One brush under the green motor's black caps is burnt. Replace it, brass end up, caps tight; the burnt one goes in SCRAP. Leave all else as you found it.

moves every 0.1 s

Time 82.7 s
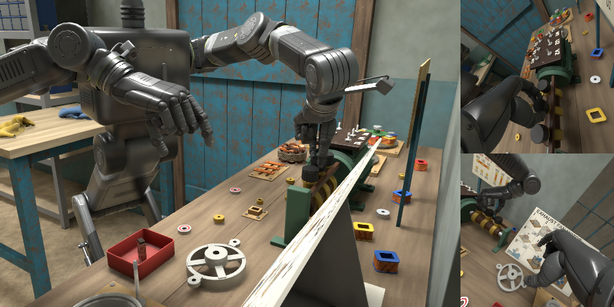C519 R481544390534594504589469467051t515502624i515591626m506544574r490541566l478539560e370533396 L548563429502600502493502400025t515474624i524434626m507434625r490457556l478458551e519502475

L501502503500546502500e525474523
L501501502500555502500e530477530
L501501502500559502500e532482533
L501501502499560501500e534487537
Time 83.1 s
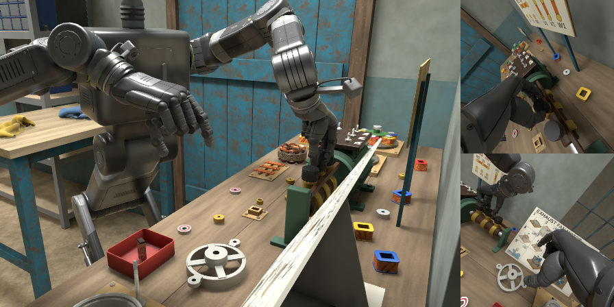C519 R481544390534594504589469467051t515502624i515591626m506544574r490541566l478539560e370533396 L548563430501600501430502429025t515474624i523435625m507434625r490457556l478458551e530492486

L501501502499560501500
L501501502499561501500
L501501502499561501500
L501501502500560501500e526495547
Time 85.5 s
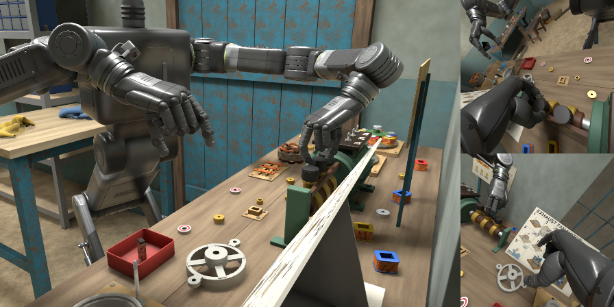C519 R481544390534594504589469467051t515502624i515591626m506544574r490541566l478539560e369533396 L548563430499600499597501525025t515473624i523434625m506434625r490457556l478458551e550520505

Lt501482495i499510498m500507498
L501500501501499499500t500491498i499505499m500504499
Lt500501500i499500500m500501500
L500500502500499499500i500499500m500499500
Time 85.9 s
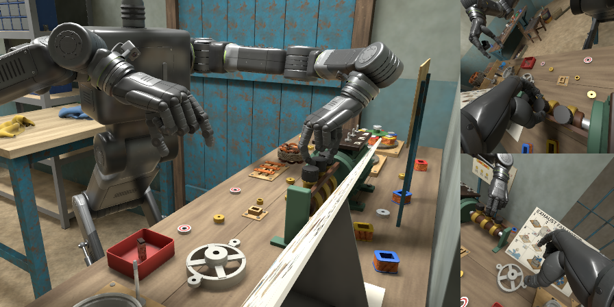C519 R481544390534594504589469467051t515502624i515591626m506544574r490541566l478539560e369533396 L548563430499600500597500526026t514474624i523433625m506433625r490457556l478458551e549520505

L500500502500498499500t500502500i500499500m500498500
L501500502500492500500t500502500i500498500m500498500
L501499501500484500500t500503500i500497500m500497500
L501498501500467500500i500497500m500497500e516497535
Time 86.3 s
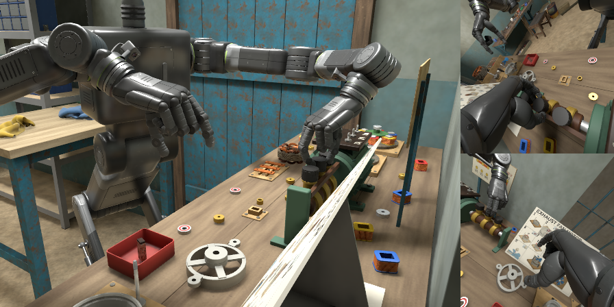C519 R481544390534594504589469467051t515502624i515591626m506544574r490541566l478539560e369533396 L548564430500600500593500537032t514477624i523430626m506430626r490457556l478458551e551520508

L500496501500452500500
L499496502499447500500r500501502l500501501
L499497501499449500500m500499500e510484541
L499499501499453500500l500501501
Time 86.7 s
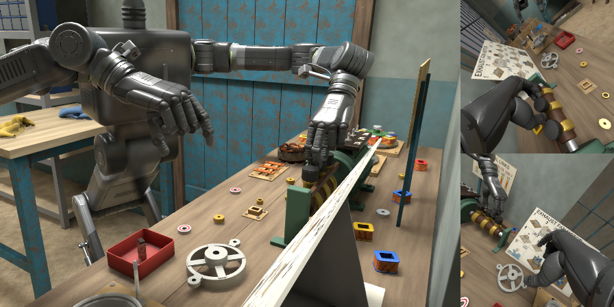C519 R481544391534594504589469467051t515502624i515591626m506544574r490541566l478539560e369533396 L548563430500600501549499587035t514478624i524428626m506428625r490458557l478459552e558517526

L499498500499456500500t501500500r500500502l501501505
L498499500499458500500r500503504l501501505
L499498500499458501500e499480503
L499498501500459501500r500502503l501501503
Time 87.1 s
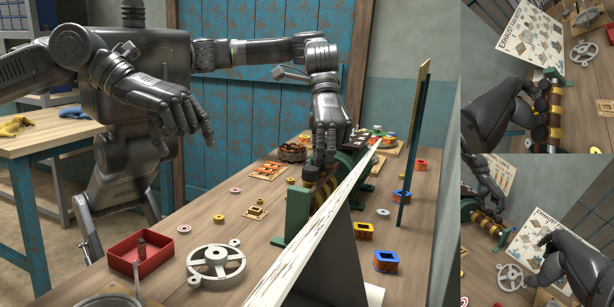C519 R481544390534594504589469467051t515502624i515591626m506544574r490541566l478539560e369533396 L548563430500600500491500600035t515478624i524428626m507428625r490461561l478460557e558509532

L499499501500458500500r500500502l500500502e495481486
L499498500500454500500r500500502
L500498500500449500500r500500502l500500502
L500499500500443500500
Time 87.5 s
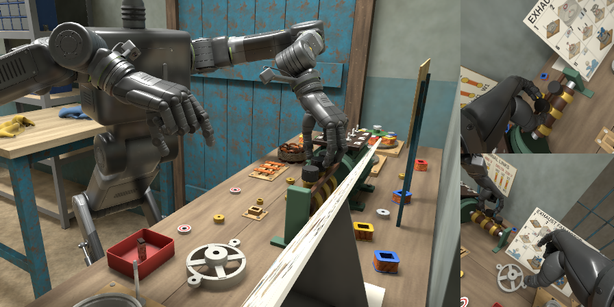C519 R481544390534594504589469467051t515502624i515591626m506544574r490541566l478539560e370533396 L548563430499600500434500575035t515478624i524428626m507428625r490461564l478461559e556503524

L500499500500441499500r500499501e482493451
L500500501500440500500r500499501
L500499501501439500500r500499501e475500449
L499499501501439500500
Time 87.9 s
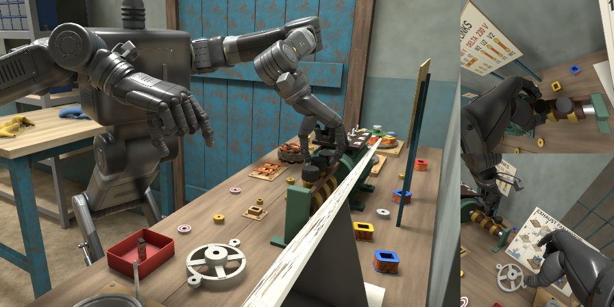C519 R481544390534594504589469467051t515502624i515591626m506544574r490541566l478539560e370534395 L549563430500600499400500501036t515479624i524428626m507428625r490460565l478461560e548502505

L499500501501440500500e468495455
L499500502501441501500e467495459
L500498502500440500500e467500462
L499501502500444500500e471512466
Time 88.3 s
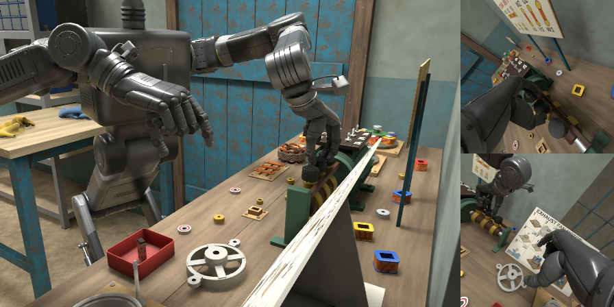C519 R481544390534594504589470467051t515502624i515591626m506544574r490541566l478539560e370534395 L548563430500600500432500426035t515479624i524428626m507428625r490460566l478461560e536501488

L500500502500448500500e471510469
L500502503501454500500e469508473
L500500502500464500500e471504476
L500499501499474500500e475503481
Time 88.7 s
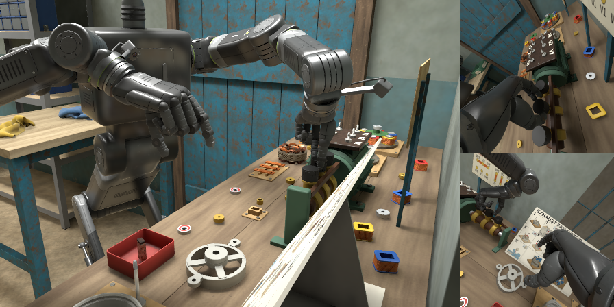C519 R481544390534594504589469467051t515502624i515591626m506544574r490541566l478539560e370533396 L548564430500600501492501400036t515479624i524428626m507428625r490460566l478461560e524504477

L500498501499486500500
hold
L500499502
hold
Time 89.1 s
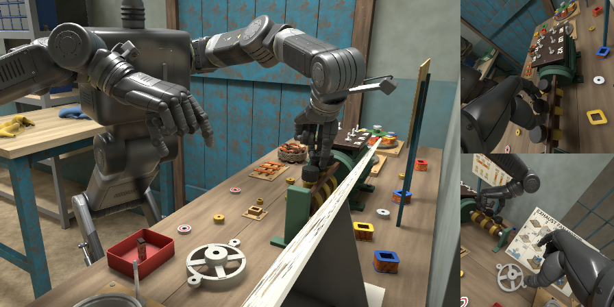C519 R481544390534594504589469467051t515502624i515591626m506544574r490541566l478539560e370533396 L548563430500600500504500400036t515479624i524428625m507428625r490460566l478461560e520505475

hold
Lt500496500i500505500m500505500
hold
L500499502500501500500t500496500i500506500m500505500
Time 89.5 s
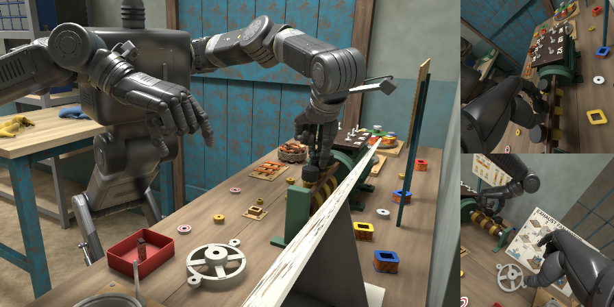C519 R481544390534594504589469467051t515502624i515591626m506544574r490541566l478539560e370533396 L548563430500600500504500400029t515476624i524432626m507432625r490460566l478461560e520505475

L500499502499502500500t500501500i500506500m500505500
L500499502499503500500t500497499i500502499m500502499
L500499502500505500500t501486497i499506498m499506498r500500498l501500498
L500500502500511500500t502475493i498510496m499510495r500500497e506495504
